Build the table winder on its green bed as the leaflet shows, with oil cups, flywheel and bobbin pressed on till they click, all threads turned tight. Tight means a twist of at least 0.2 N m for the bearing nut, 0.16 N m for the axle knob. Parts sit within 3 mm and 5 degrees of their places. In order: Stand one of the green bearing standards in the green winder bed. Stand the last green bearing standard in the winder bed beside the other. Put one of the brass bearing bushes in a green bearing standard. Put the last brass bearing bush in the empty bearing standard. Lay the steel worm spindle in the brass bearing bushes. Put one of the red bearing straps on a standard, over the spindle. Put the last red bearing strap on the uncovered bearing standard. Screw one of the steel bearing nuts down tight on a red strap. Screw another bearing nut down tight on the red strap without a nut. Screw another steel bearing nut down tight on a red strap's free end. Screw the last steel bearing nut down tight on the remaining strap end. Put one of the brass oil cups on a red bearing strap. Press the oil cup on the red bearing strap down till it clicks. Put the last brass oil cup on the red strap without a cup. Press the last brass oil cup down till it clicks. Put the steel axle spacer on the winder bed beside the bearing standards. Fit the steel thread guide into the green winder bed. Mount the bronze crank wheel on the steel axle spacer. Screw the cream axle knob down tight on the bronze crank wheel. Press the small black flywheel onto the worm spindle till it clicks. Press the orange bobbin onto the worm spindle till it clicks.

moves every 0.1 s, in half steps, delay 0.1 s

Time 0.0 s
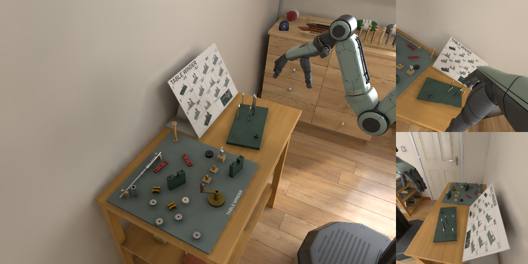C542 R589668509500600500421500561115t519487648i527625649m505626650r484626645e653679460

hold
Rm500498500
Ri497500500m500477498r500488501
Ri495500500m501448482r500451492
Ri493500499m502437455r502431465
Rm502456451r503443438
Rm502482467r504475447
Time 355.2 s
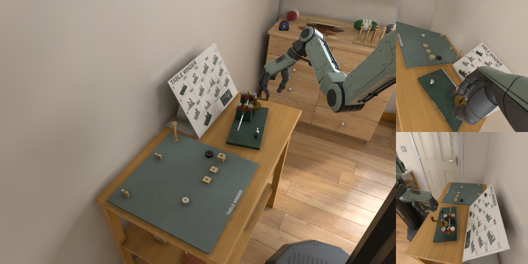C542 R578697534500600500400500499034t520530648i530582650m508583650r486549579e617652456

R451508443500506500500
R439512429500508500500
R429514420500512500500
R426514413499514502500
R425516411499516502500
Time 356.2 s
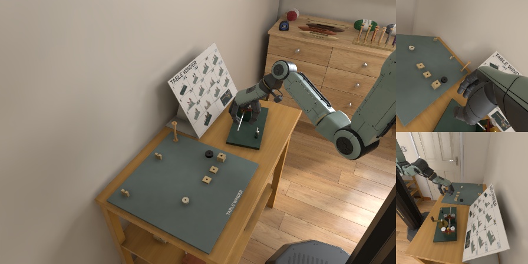C542 R541705490501600500403501524034t520530648i530582650m508583650r486549579e614665418

R426524413501518502500
R426524413499518502500
R426524415499516502500
R427526418499516502500
R429526418499516502500
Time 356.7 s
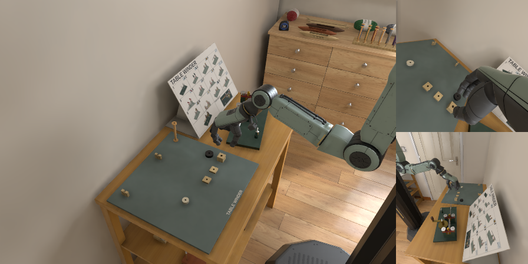C542 R518713464501600500409501542034t520530648i530582650m508583650r486549579e617666407

R427528418499516502500
R426530415499516502500
R428530416499514502500
R431528421499512502500
R438526431499510502500
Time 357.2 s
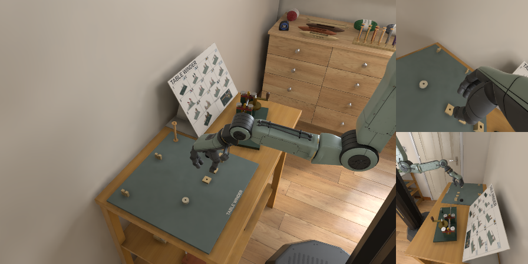C542 R498721441501600501416500555034t520530648i530582650m508583650r486549579e609665408

R446524439499510502500
R454520448499508502500
R463516454
R472512465498504499500
R478508475
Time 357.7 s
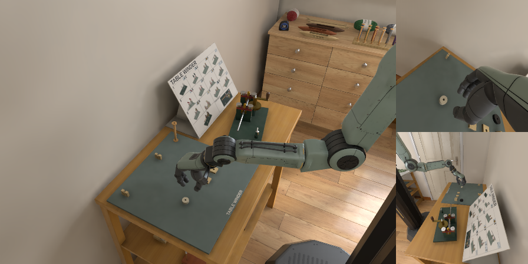C542 R486726427500600500420500560034t520530648i530582650m508583650r486549579e598663406

R487506486
R495502496
hold
hold
R498510493
R491524487
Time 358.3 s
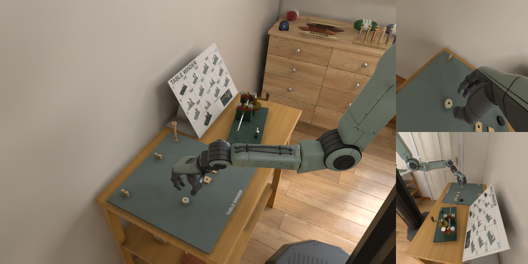C542 R484727425500600500420500560034t520530648i530582650m508583650r486549579e596663406

R491534487501500502500
R494538490
R497534495
R496528499
R498522499
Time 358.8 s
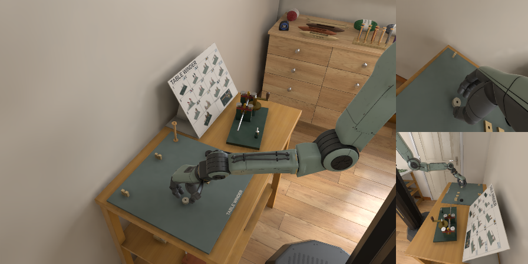C542 R482737423499600501420499560034t520530648i530582650m508583650r486549579e593662405

R501516498
hold
hold
R502500501
hold
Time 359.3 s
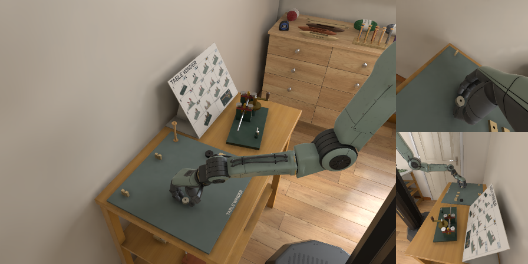C542 R482739422499600500420499560034t520530648i530582650m508583650r486549579e593662405

Rt500501500i500499500m500499500
Rt500504500i500496500m500495500
hold
Rt500504500i500496500m500495500
Rt500503500i500496500m500495500
Rt500503500i500496500m500495500
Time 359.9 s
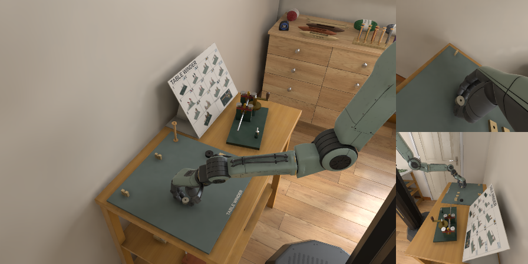C542 R482739422499600500420499560024t520534648i530578650m508577650r486549579e593662405

Rt500503500i500496500m500495500
Rt500503500i500496500m500495500
Rt500501500i500499500m500499500
Rt500506498i500498499m500498498r500500499
Rt501511497i500496498m500496497r500500496
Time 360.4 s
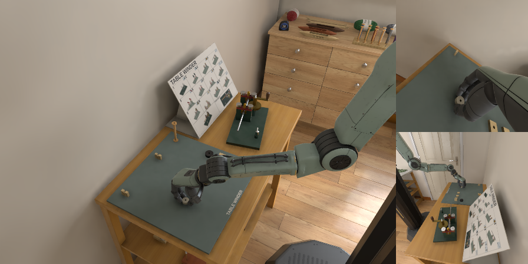C542 R482739422499600500420499560019t520535649i530574650m508572650r486549579e593662405

Rt501512497
R499498502i499495498m500494498r500500497
R499486502i499495499r500500497
R501470502r500500497
R510458515500502500500r500501497
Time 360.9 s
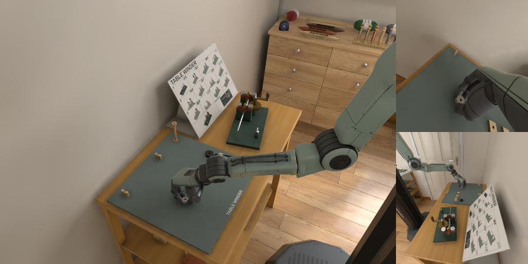C542 R482738423499600500420499560016t520538648i531573649m508572649r487549574e593662405

R522452533500504500500r500501497
R536454556500508500500
R550458576501514498500r500501497
R556462588501518498500
R559466593500520500500
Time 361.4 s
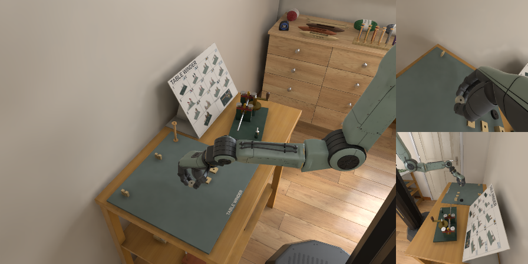C542 R490726435499600501425499566016t521538648i531573649m508572650r486550570e602664407

R563470596500524500500t500510497r500501498
R563470596501526498500
R562470598501526498500
R562472598502528499500
R564476599502528499500
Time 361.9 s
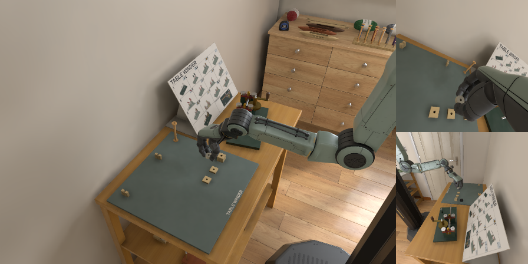C542 R509716464499600500443500582015t521538648i531572649m508572650r486552567e610665409

R562476598501528498500
R562476598501530498500
R563476601502530499500
R564476599502530499500
R564476599501530498500
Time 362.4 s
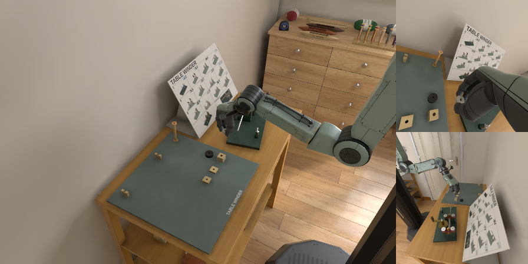C542 R527709491499600500468500595015t521538648i531572649m508572650r486552567e610665414

R562478600502528499500
R563480601503528497500
R563480601501528498500
R563482601501526498500t498509497i499498499
R561486596502524499500
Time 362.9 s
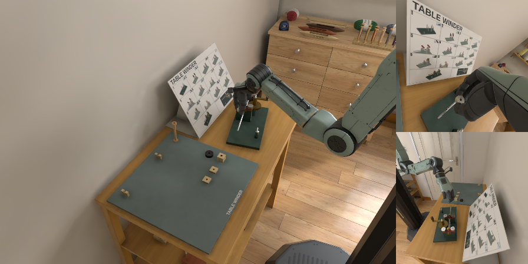C542 R545703518499600499494501600014t521538648i531571649m508573650r486552567e605662425

R557486593502520499500
R552488583502516499500
R546492573502514499500
R539500561502512499500
R530506548
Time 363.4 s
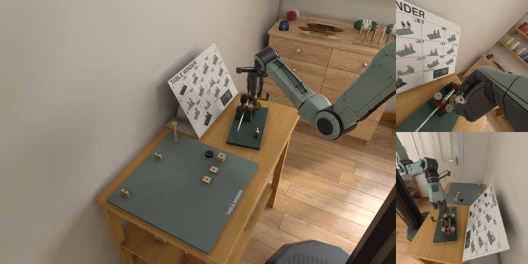C542 R559701541500600500510500600015t520538648i530572649m508573650r486552567e603659438

R520514533
R511518520502502501500
R504512507
hold
R501500498501500498500
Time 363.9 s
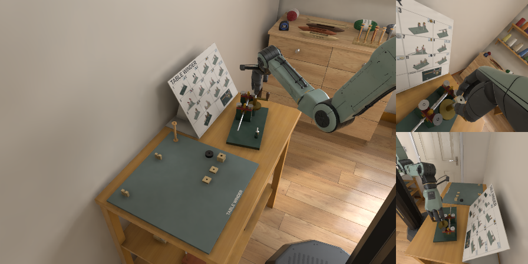C542 R563704547499600500512500599016t520538648i531573649m508573650r486552567e603658440

hold
R500502500
R500506500
R501508498
R501510496501500502500
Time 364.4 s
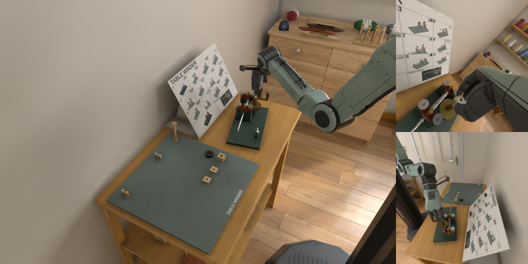C542 R563705547500600501512499599016t520538648i531573649m508573650r486552567e603658440

R499510498
R500508500
R500506500
R500508500
R500508500
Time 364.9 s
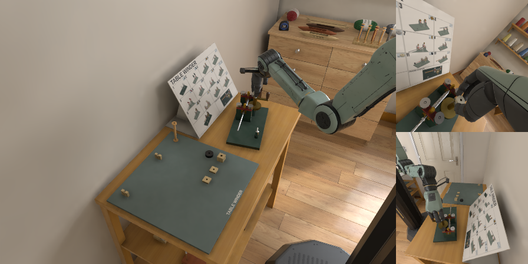C542 R563707547499600501512499599016t520538648i531573649m508573650r486552567e604658439

R500508500
R500508500t500509498i499496499m500493497
R500508500
hold
hold
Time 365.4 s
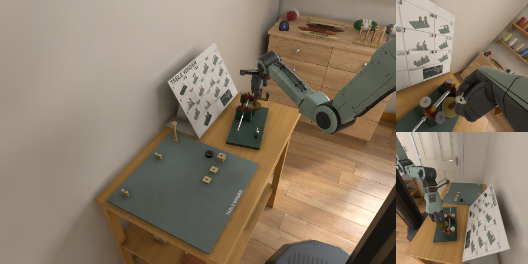C542 R563709547499600501512499599016t520538648i531573649m508572650r486552567e604658439

R499500498
hold
Rt500508498m500494498
R495500488498500499500t500503499i500498500m500498499
R492500477497500497500t500499500i500501500m500501500
R518500474
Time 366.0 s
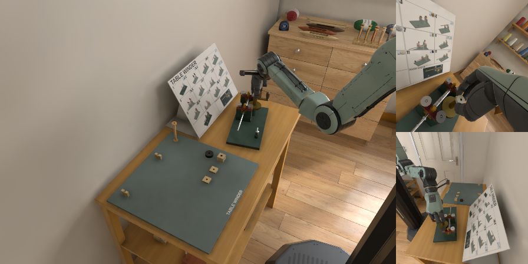C542 R563709546500600501513499599019t520539647i532577651m508577651r486552567e604658438

R551502479
R553504504t500500501
R528502533t500501500i498489498
R482500541t500501500i499495499r500499501
R441502527t500499500i499500500m500502500r500498506
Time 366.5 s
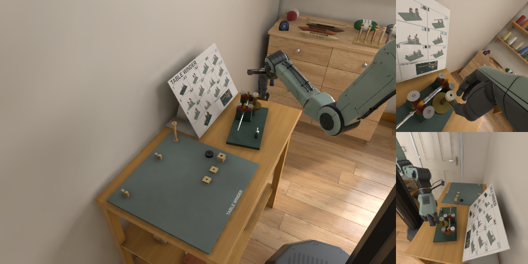C542 R570709549500600500512500599016t520538648i530574649m508574650r486551567e605658441

R420502513i500502500r500499507
R413498507m500502500r500499507
R431496487t517510500r500499504
R471500461r500499503
R522502458t501501500r500499503
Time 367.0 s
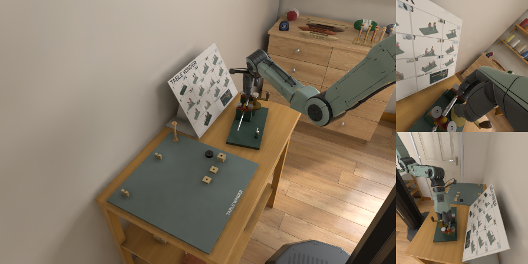C542 R553710547501600500512500599020t522537648i530576649m508576650r487549576e598656443

R563498474t498500500
R581498485r500500502
R592506488
R566506508i499497500m498487496
R532504534i498489498m499496499
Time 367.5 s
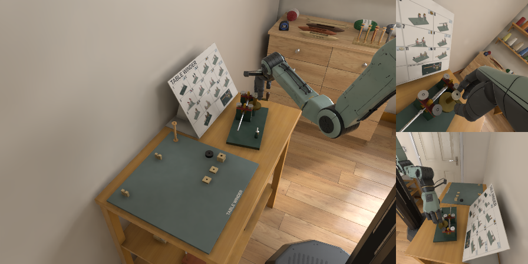C542 R571710545500600500512500599022t520537648i531579650m508576650r487549579e607660436

R481498540m500499500
R439502525i500499500m500501501
R420502513i500501500
R414498509m500501500
R434498490t513511500
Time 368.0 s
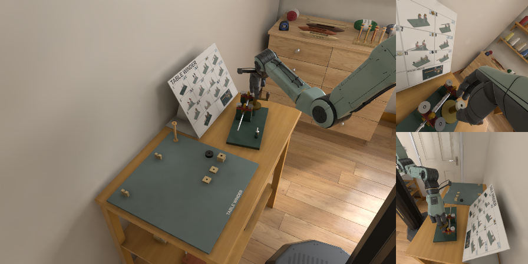C542 R560710550501600499512501599028t513528649i531576650m508575650r487549579e601656444

R474502460
R522500458t500501500
R563498474t499499500
R581498485r500500501
R592506488t499499500
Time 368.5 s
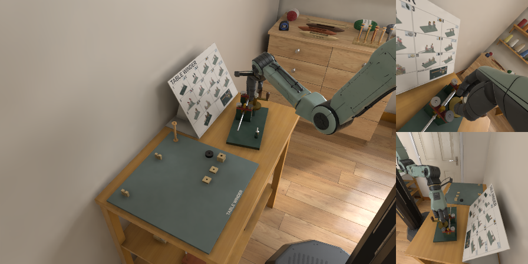C542 R560709544500600501511499599026t520537649i531576650m510588653r487549579e602658439

R566506508i499497500m499487496
R534506534i497488498m500496499
R482498541i499495499m500499500
R437500524i500499500m500501501
R417502514i500501500
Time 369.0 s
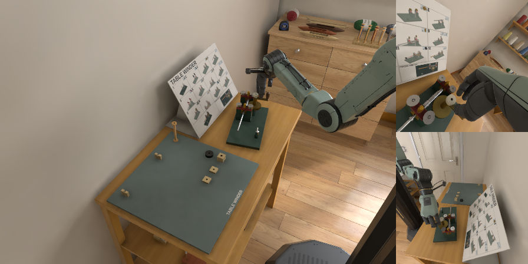C542 R566710550501600499512501599022t513534648i531575650m508575650r486549580e603657442

R414500509t507503500m500501500
R437496489t513512499i500501500
R476500458t504506500
R522502458t500501500
R563498476
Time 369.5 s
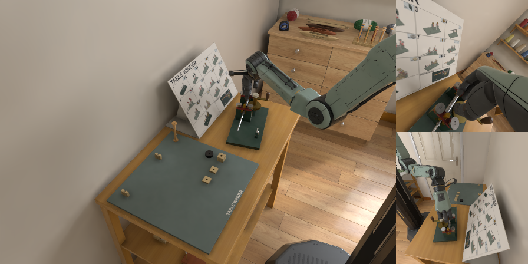C542 R555710545501600500512500599020t521537649i531576650m508576650r486549580e600657440

R580498487t499499500
R592506488
R566506508m498488496
R532504534i498489498m500496499
R481498538m500499500
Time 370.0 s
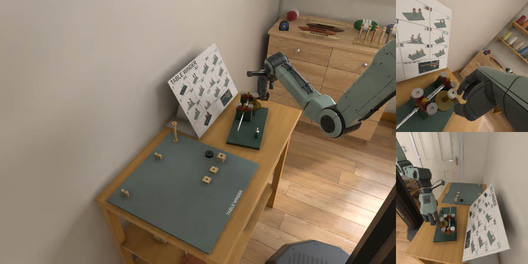C542 R571710546500600500512500599021t520536649i531577650m508575649r486549580e607660436

R439502525i500499500m500501501
R419502515
R414498509i500501500m500501500
R437498489t513512499
R472502459t504505499
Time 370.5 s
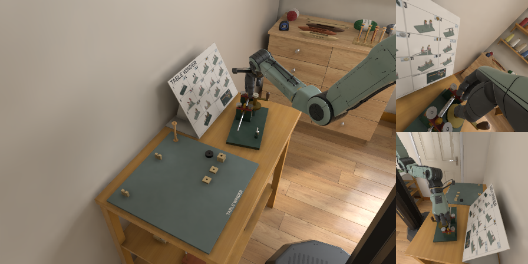C542 R554710550501600500512500599021t520536649i531576650m508576650r486549580e598654445

R494500461t500501500
R503498482
hold
hold
R498502501
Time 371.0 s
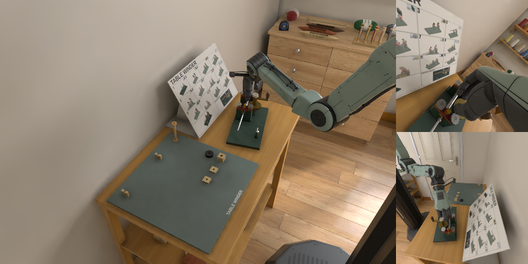C542 R553710545501600500512500599020t520537649i531576650m508576650r486549580e599656441

hold
hold
R501498496
hold
hold
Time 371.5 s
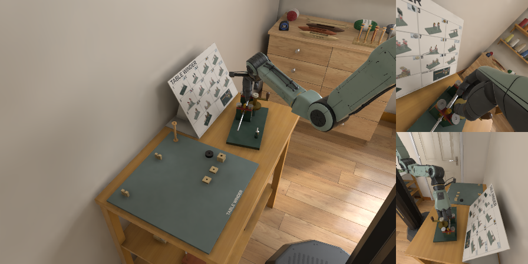C542 R553710544501600500512500599020t520537649i531576650m508576650r486549580e599656441

R534500497499500502500t499499500i500501500m500501500
R569500492t499495500i500505500m500505500
R582500488
R592506490
R563504520m499493498
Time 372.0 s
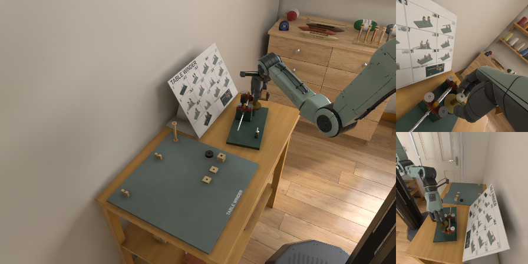C542 R568710544499600500512500599033t519532649i532587651m508582650r486549580e607660436

R522502548i498493499m500498500
R469500545
R431502524
R420500511i500501500m500501500
R418498502t511505500
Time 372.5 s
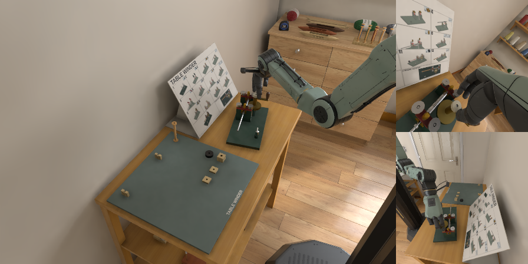C542 R563710552500600499512501599038t508523649i530580650m508580650r486549580e603656444

R444498478t511512499
R481502449t503504499
R529500454t499500500
R567498475
R582500488
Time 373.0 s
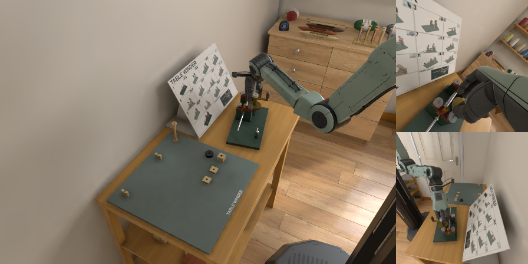C542 R559709544499600501512499599034t520532648i530581650m510589652r486549580e603658438

R583506492m498491497
R559506520i499494499m499493498
R520502547i499492499m500498500
R471498544i500498500m501500500
R435500526
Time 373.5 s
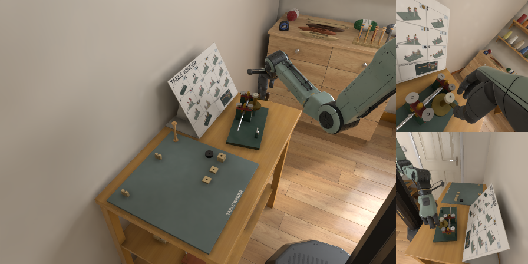C542 R569710551499600499512501599029t519531649i531580650m508580650r486549580e605657442

R420500513i500501500m500501500
R416498504t511504500
R437496479t517511500
R477504448t505505500
R529502454t500501500
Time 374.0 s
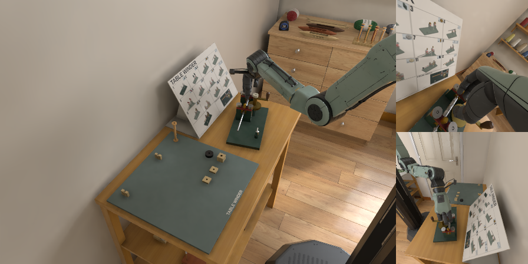C542 R553711547500600500512500599029t522532648i531581650m508581649r486549580e599656442

R569498476t498499500
R582498488
R593506495m498494498
R565504520m498490498
R528502547i498492499m499497500
